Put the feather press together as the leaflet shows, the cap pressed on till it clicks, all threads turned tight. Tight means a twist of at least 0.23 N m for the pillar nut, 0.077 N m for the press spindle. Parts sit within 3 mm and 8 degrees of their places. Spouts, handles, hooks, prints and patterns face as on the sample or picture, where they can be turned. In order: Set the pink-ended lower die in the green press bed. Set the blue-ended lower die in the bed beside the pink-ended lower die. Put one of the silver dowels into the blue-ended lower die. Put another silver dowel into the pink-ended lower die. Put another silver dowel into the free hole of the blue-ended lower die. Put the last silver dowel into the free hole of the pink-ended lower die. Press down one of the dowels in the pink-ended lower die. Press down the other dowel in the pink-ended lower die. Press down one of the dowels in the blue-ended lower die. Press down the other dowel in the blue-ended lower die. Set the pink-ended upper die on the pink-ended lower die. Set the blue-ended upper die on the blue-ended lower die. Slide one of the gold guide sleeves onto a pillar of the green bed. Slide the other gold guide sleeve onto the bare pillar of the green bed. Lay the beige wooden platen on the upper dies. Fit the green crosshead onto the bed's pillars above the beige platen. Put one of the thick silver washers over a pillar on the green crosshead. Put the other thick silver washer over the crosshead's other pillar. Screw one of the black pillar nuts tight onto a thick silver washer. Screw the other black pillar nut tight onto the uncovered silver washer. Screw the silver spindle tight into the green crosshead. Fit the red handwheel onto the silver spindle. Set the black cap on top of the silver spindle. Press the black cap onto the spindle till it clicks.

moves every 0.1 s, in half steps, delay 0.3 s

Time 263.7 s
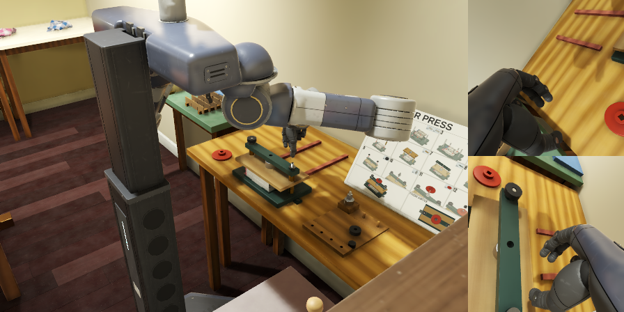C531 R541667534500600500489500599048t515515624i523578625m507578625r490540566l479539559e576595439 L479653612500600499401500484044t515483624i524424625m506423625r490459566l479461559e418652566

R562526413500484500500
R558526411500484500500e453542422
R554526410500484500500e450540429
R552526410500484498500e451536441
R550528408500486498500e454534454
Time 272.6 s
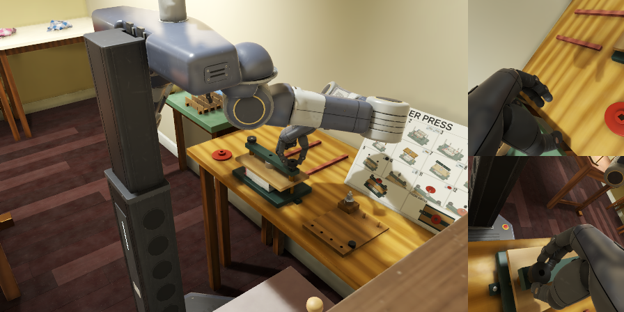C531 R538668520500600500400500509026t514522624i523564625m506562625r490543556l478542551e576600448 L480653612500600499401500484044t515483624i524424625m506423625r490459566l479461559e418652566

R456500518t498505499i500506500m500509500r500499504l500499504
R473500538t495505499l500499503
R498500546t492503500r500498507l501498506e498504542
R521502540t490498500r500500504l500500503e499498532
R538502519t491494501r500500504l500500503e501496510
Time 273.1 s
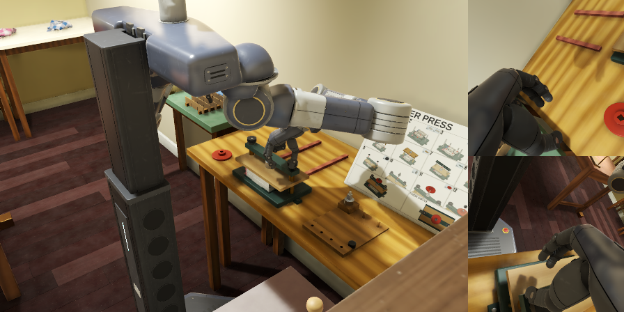C531 R528668518500600500400500509037t522519624i523572625m506571625r490542558l478541553e576601450 L479653611500600500401500484044t515483624i524424625m506423625r490459566l479461559e418652566

R545502496t495491501m501500500r500500502l500500502
R534500475t499491501r500500502
R519500462t501492501
R496500459t504495501r500499501l501500501
R477500466t506498501r500499501
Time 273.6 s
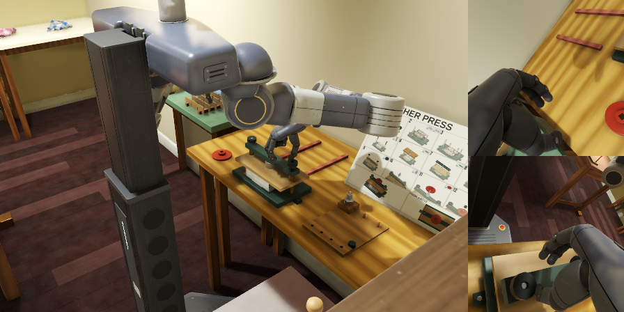C531 R534669524500600500400500509038t509521624i523573625m506574626r490541564l478540558e576600452 L479653612500600499401500484044t515483624i524424625m506423625r490459566l479461559e417652566

R463500483t507502501e501494494
R456500500t506506500l500499501
R462500521t503510500
R475500538t498513499
R498498544t493512499
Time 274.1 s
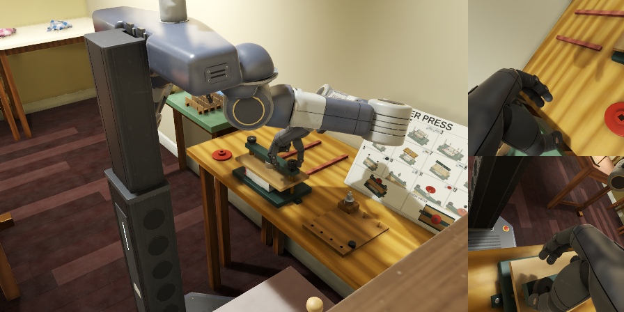C531 R531669517500600500400500509052t516507625i523573625m507574626r490540566l479540559e576600447 L480653611500600500401500484044t515483624i524424625m506423625r490459566l479461559e418652566

R518498542t487510499
R538500525t485500500
R544502502t488493501e501496494
R536502477t493489501e502492476
R522502460t498487502e501496466
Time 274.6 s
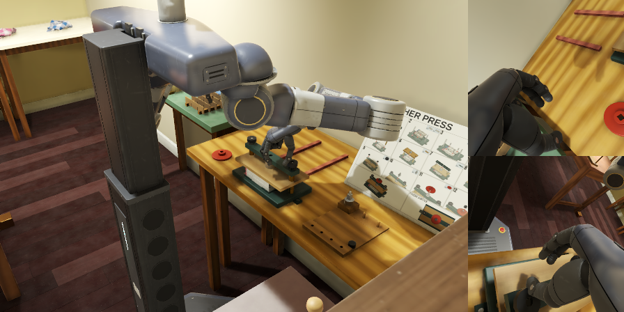C531 R529669523500600500400500509030t522529623i523573625m507574626r490540566l478539560e576601453 L479653611500600500401500484044t515483624i524424625m506423625r490459566l479461559e418652566

R496500455t504488502e501494466
R475500462t508493502
R459500482t510500501
R454500502t509507500
R462500525t506512500
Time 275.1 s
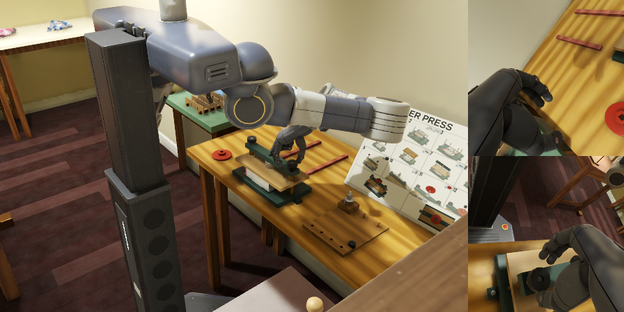C531 R535669518500600501400500509048t506511624i523573625m507574626r490540566l478539560e576600446 L480653611500600500401500484044t515483624i524424625m506423625r490459566l479461559e418652566

R476500540t500516499
R500500544t494514499
R525500540t489507499e499498530
R540502520t489498501
R547502496t490492502
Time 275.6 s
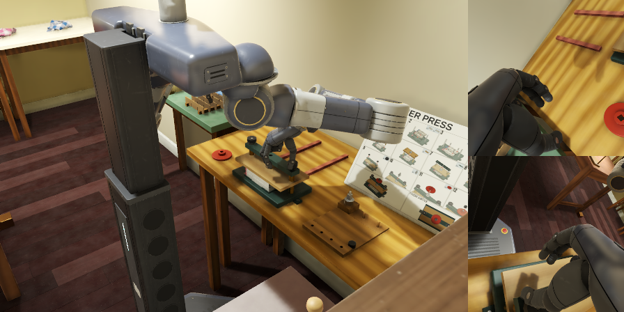C531 R527669521500600500400500509038t527521624i523573625m507574626r490540566l478539560e576602452 L479653611500600500401500484044t515483624i524424625m506423625r490459566l479461559e418652566

R535502473t494487502
R518502457t499486502
R492502455t505489502
R471500465t509495501e500496478
R459500486t510501501e502492498
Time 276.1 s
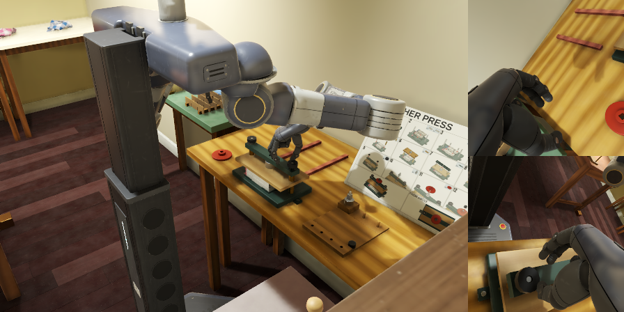C531 R535669522500600501400500509037t505522623i523573625m507574626r490540566l478539560e576601449 L480653612500600499401500484044t515483624i524424625m506423625r490459566l479461559e418652566

R455500506t508507500
R465498527t504511500
R480500540t498514500
R504500545t494513500
R525500538502498500500t490507500
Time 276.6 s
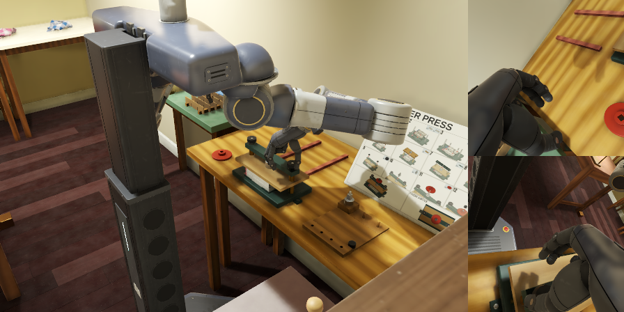C531 R530670517501600500400501509053t520506625i523573625m507574626r490540566l478539560e576600447 L480653611500600500401500484044t515483624i524424625m506423625r490459566l479461559e418652566

R540500520502486500500t486499500
R547504494502474498500t486490502e501492510
R539506469502470498500t483482503
R528504456502468498500t484472505
R510504455500468498500t488464506
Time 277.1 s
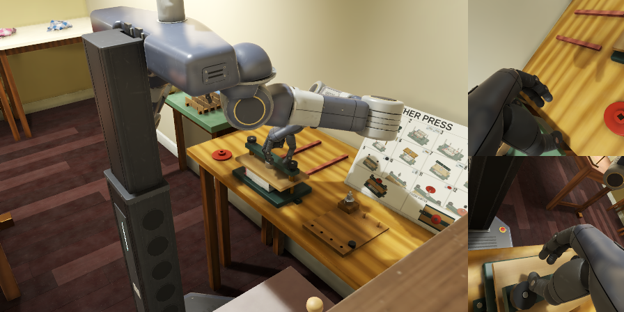C531 R531669524499600499400499503020t524539620i523573625m507574626r490540566l478539560e576601455 L479653612501600499401500484044t515483624i524424625m506423625r490459566l479461559e417652566

R495504461500470496500t494458506
R484504478500470496500t503456504e500492524
R480504496498470498500t509460503e498492544
R488504517498472498500t513465501e493498560
R505506531500472498500t513471500e491498561
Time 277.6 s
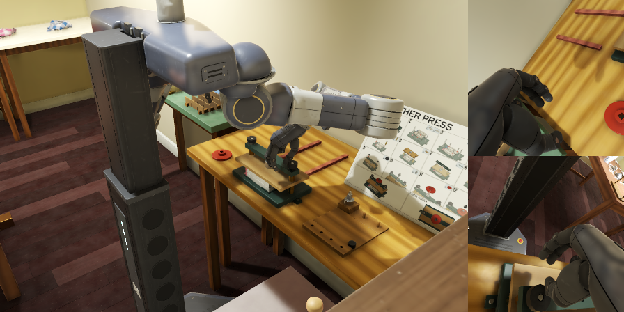C531 R530669515499600501404499473028t498531621i523573625m507574626r490540566l478539560e576601455 L479653612501600500401500484044t515483624i524424625m506423625r490459566l479461559e418652566

R527506533500472498500t513475499
R546504526500474498500t513478498
R553500511500484500500t511495499
R552498499t500520502
R533496495t496525502
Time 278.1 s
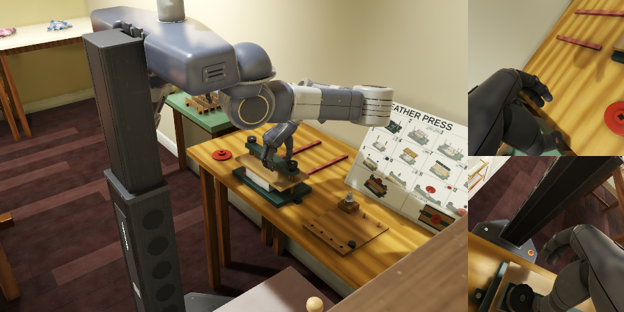C531 R530670520500600500415500448062t514496624i523573625m507574626r490540566l478539560e574600469 L479653612500600499401500484044t515483624i524424625m506423625r490459566l479461559e418652566

Rt496521501
hold
hold
R500500498
hold
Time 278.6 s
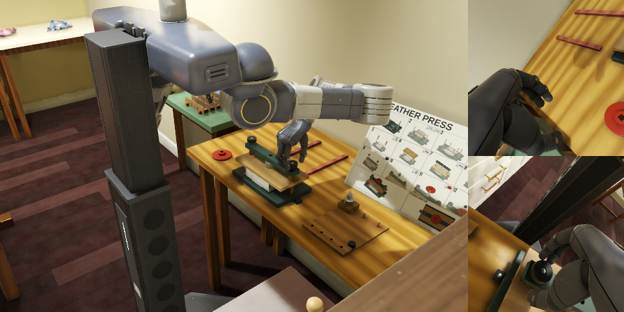C531 R539670520500600500417500444041t516517625i523573625m507574626r490540566l478539560e574599468 L479653611500600500401500484044t515483624i524424625m506423625r490459566l479461559e418652566

Rt499505500i500495500m500494500
R498502498
Rt500505500i500495500m500494500
R500504500t500505500i500499500m500499500
Rt500505500
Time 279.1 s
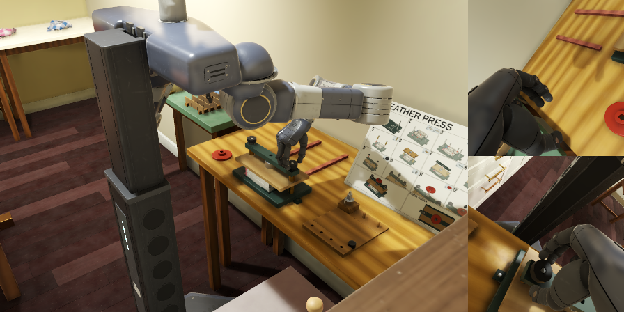C531 R539670520500600500417500444038t515520625i523572625m507573626r490540566l478539560e574599468 L479653612500600499401500484044t515483624i524424625m506423625r490459566l479461559e418652566

Rt500506500
Rt500501499m500498499
Rt501516495i499490497m499490496r500500499l501501499
Rt503530488i498482495m499483493r500500497l501500497
Rt505541480i497476492m499478490l501500497
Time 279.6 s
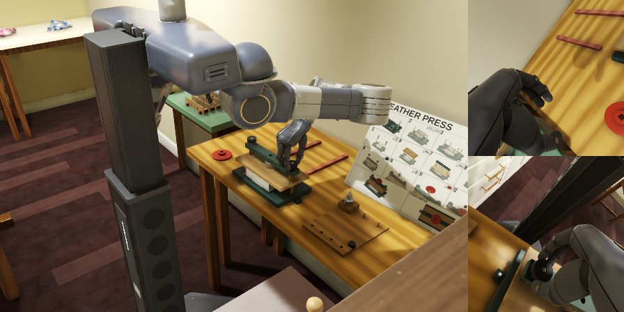C531 R539670521500600500417500444027t515527625i524570626m507569626r490540566l478539560e574600468 L479653612500600500401500484044t515483624i524424625m506423625r490459566l479461559e418652566

R500500498500514500500m499480491r500500497l501500497e503496488
R500500496500542500500t505539481r500500497l501501497
R500498496502562500500e509508441
R500498498502568500500t509539481r500500497l500500498
R498500500502570500500i497479493r500501497l500500498e504508432
R500498502502572500500t514539481i497480493m499479491l500500498
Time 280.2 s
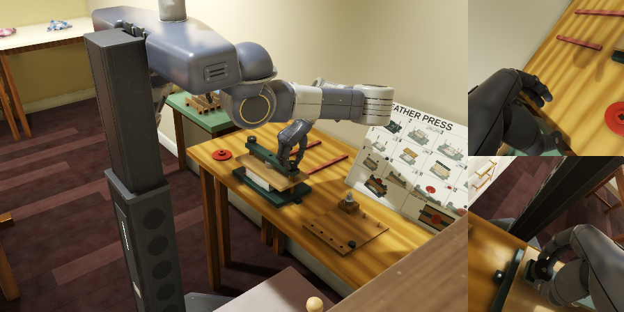C531 R539671520500600499408500462022t511530624i524567625m506567625r490540561l479540555e575600461 L479653612500600499401500484044t515483624i524424625m506423625r490459566l479461559e418652566

R500498502500560500500e499500440
R500498502500542500500t516539480r500501498l500501498
R500498502502530500500
R498500500500490500500
Rt518539480r499501499l500501499
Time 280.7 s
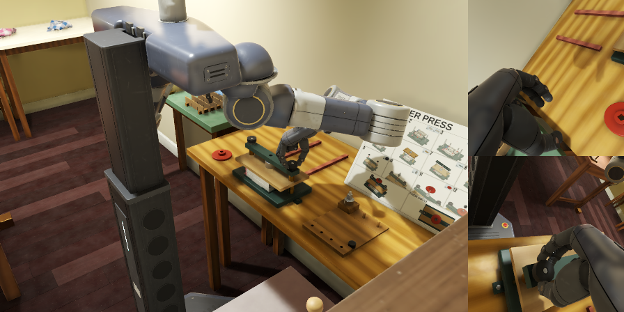C531 R539671520500600499401500515022t507530623i524566625m506567625r490541558l479540553e576601447 L479653611500600500401500484044t515483624i524424625m506423625r490459566l479461559e418652566

hold
Rt517540480r500502499l500501500
hold
R498498500502514498500t518540479i496480492r500501500
R500498502502542498500e497494462
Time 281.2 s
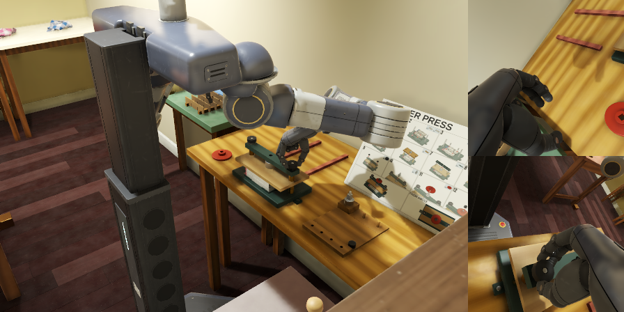C531 R539671520499600499401500516022t509530623i524566625m505567625r490542556l478542551e576602446 L480653612500600499401500484044t515483624i524424625m506423625r490459566l479461559e418652566

R500498502502564498500
R500498502502572498500e493486439
R500498502502564500500t519541479
R500498502502546500500
R502498502500534500500t523541478
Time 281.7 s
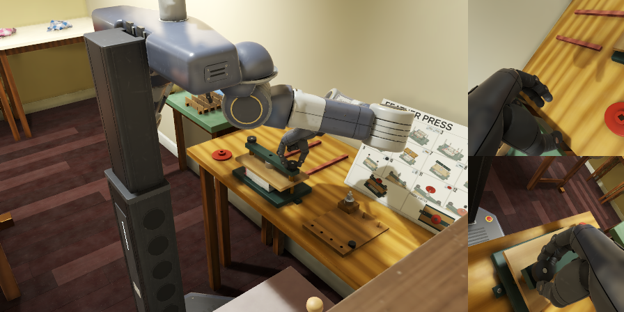C531 R539671520501600500411501546022t509530623i524566625m506567625r490543556l478542551e575600436 L479653611500600500401500484044t515483624i524424625m506423625r490459566l479461559e418652566

R500500500500492500500
hold
R500500502500494500500
hold
hold
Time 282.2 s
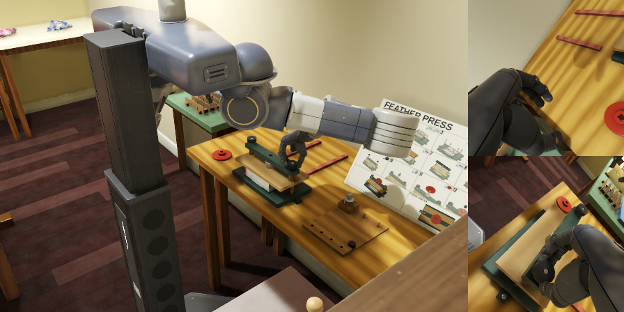C531 R539671520500600500421500561021t507530623i524565624m506567625r490543556l478542551e574601433 L479653611500600500401500484044t515483624i524424625m506423625r490459566l479461559e418652566

R498498498500500500500
hold
R498500500
hold
R498498498500500500500
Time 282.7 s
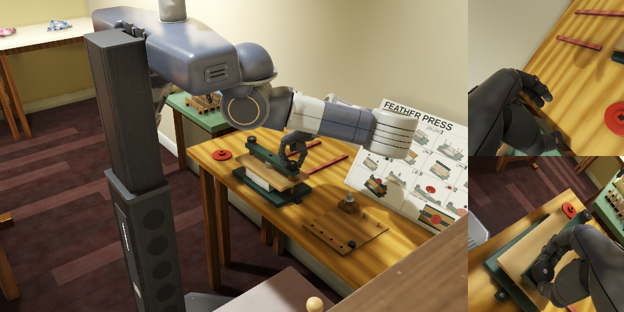C531 R539671520500600500420500560022t507530623i524565624m505567625r490543556l478542551e574601433 L480653611500600500401500484044t515483624i524424625m506423625r490459566l479461559e418652566

hold
hold
Ri497479492
Rt517535485i497483495m500483493
R498500498500506500500t508514497i499493499m500493498
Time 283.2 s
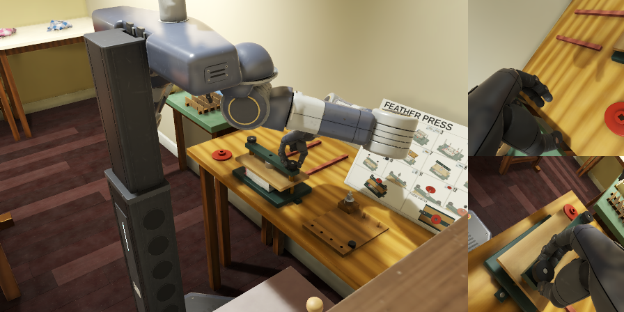C531 R539671520500600500419500558022t508530623i523566624m505567625r490543556l478542551e574601434 L480653612500600500401500484044t515483624i524424625m506423625r490459566l479461559e418652566

R498500500500510498500t500499500i500501500m500501500
Rt501498500i500502500m499502500
Rt502498500i499504500m499503500
Rt502497500i499504500m500504500
Rt505488500i500512500m500509500r500500503l500500502
R498498498t507489500i500510500m501506500r500498506l501498505
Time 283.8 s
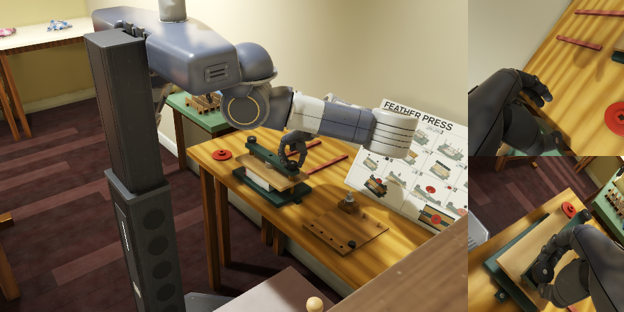C531 R539671520501600500421501561026t506527623i524567625m506568625r490543556l478542551e574600433 L479653611500600500401500484044t515483624i524424625m506423625r490459566l479461559e418652566

Rt506494501i500505500m501503500r500496505l501497505
Ri500498500r500498505l501498505
Rr500501503l500500503
Rt501501500r500501503l500500502
Rr500500502l500500502
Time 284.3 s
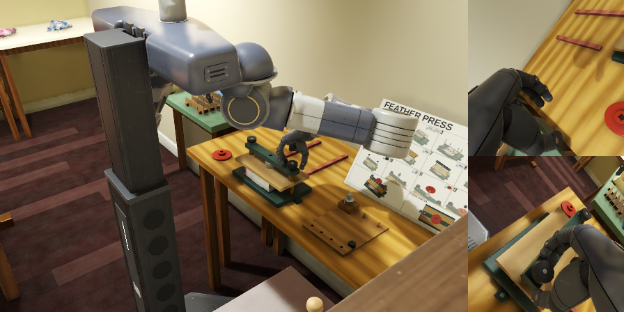C531 R539671520501600500421501562046t514516624i523578625m506576625r490540562l479539556e574600433 L479653611500600500401500484044t515483624i524424625m506423625r490459566l479461559e418652566

hold
R498496498r500499501
R498480498
R502462496
R525460488
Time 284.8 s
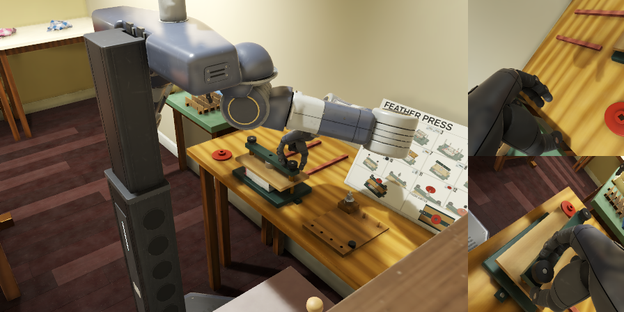C531 R539670520501600500421501562043t515518624i524576625m506576625r490541565l478539559e574600433 L479653611500600500401500484044t515483624i524424625m506423625r490459566l479461559e418652566

R550468478500498500500e494488473
R573490468e491498469
R586514463e490506473
R588528462500498500500e490518479
R586534463500496500500e491524487
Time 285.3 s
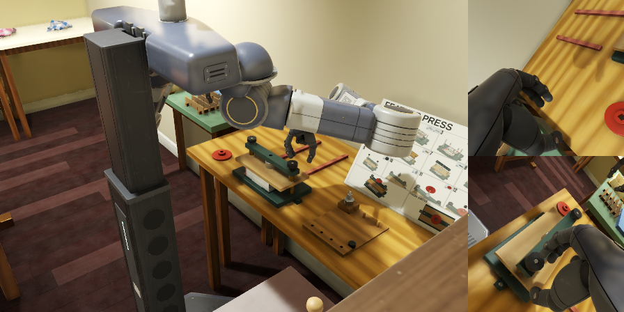C531 R549663516501600500421501561043t515518624i524576625m506576625r490540566l478539559e573597427 L479653611500600500401500484044t515483624i524424625m506423625r490459566l479461559e418652566

R585540465e494520495
R581542465e498520504
R571540470e499520510
R556538475500498498500e501520514
R536534483e501516512
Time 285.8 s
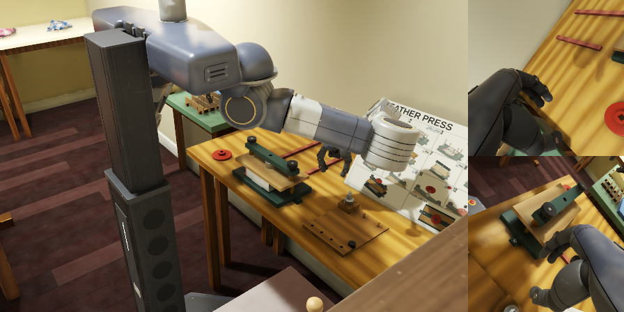C531 R573673506500600500420500560043t515518624i524576625m506576625r490540566l478539559e571603424 L480653611500600500401500484044t515483624i524424625m506423625r490459566l479461559e418652566

R515530493
R502516498
hold
R498500500
hold
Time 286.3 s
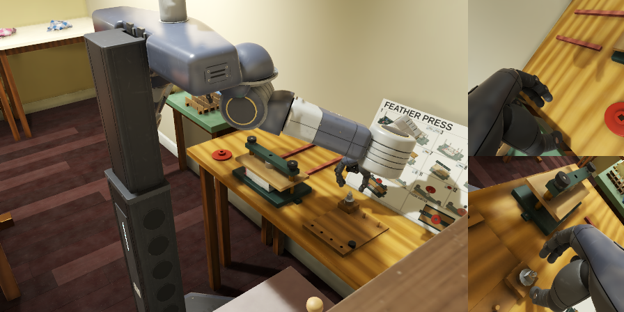C531 R582681503500600500419500559043t515518624i524576625m506576625r490540566l478539559e570607426 L480653611500600500401500484044t515483624i524424625m506423625r490459566l479461559e418652566

R498502498t500503500i500497500m500497500
R498518498500498500500t500505500i500496500m500495500
R498538498500498502500i500496500m500495500
R498546500t500504500i500496500m500495500
R498542500t500504500i500496500m500495500e499518516
R498530500t500504500i500496500m500495500
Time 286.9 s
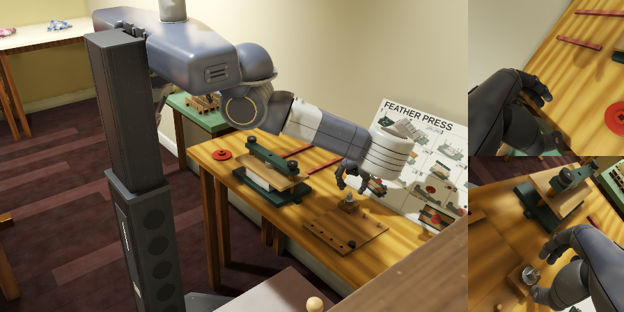C531 R581685502500600500419500558036t515521624i524572625m506572625r490540566l478539559e570610427 L479653611500600500401500484044t515483624i524424625m506423625r490459566l479461559e418652566

R498520498t500504500i500496500m500495500
R498512498t500504500i500496500m500495500
Rt500501500i500496500m500500499
Rt500504499i500499500m500498499
R500502498t501513497i499496499m500495498r500500498l501500498
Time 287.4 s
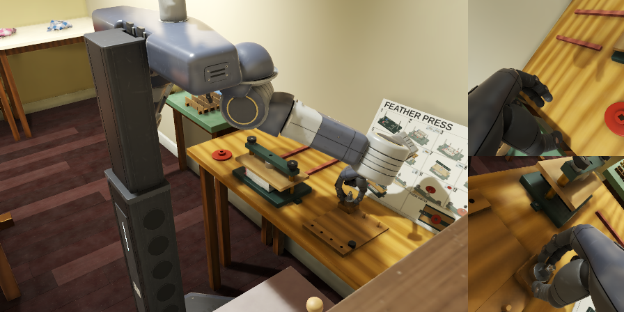C531 R581693503500600500419500558025t515526625i524566625m506565625r490540566l478539559e569613430 L479653611500600500401500484044t515483624i524424625m506423625r490459566l479461559e418652566

Rt502520494i499492497m500491497r500500497
Rt502521494i499490497m500490497l501500497
Ri499490497m499489496r500500497
Rt502520494r500500497l501500498
R498498500l500500498
R498484500r500500497l500500498
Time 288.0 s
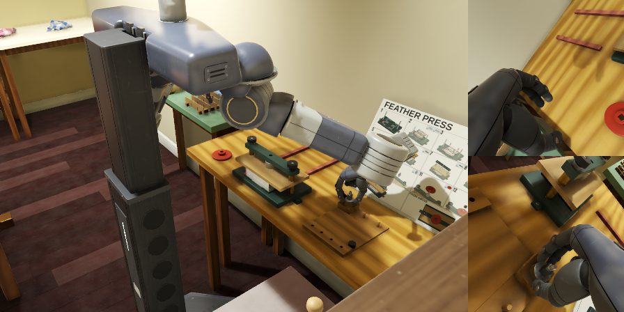C531 R582693503500600500419500558022t515528624i524565625m507564625r490540563l479539557e569613430 L480653611500600500401500484044t515483624i524424625m506423625r490459566l479461559e418652566

R498466502500498500500
R490458517i498490497r500501497l500501498
R479458538500498500500
R459456559500496500500e515478529
R442454569500494500500r500501499l500501498e519474540
